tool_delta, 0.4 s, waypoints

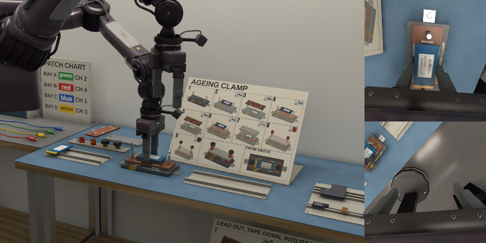R -30 254 1138, 0 100 0, 45 0 -90, 110. L -83 499 1403, 0 100 0, -39 0 -92, 43. Base. Camera 549, 1 27 96, 100 -4 0

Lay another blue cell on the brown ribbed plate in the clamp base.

R500500500500500500500 L500499502500500500495 B500500500
